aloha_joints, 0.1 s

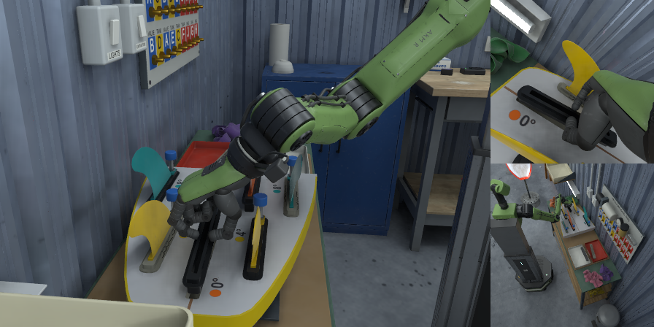R joints 21 39 80 -89 62, 505 -536 136, -5 -5 -100, 29 -96 4, 6, tips 18 32 107, 18 60 108, 6 45 63, -10 42 56. Torso joints 778. Base. Camera 1013 -264 485, -86 -35 -36, -38 92 1
[0.369, 0.676, 1.404, -1.561, 1.075, 0.06, 0.018, 0.032, 0.107, 0.018, 0.060, 0.108, 0.006, 0.045, 0.063, -0.010, 0.042, 0.056, 0.778, 0.000, 0.000, 0.000]

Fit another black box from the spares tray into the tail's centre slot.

[0.364, 0.671, 1.395, -1.547, 1.081, 0.00, 0.018, 0.041, 0.102, 0.020, 0.051, 0.102, 0.006, 0.045, 0.062, -0.010, 0.042, 0.056, 0.778, 0.000, 0.000, 0.000]
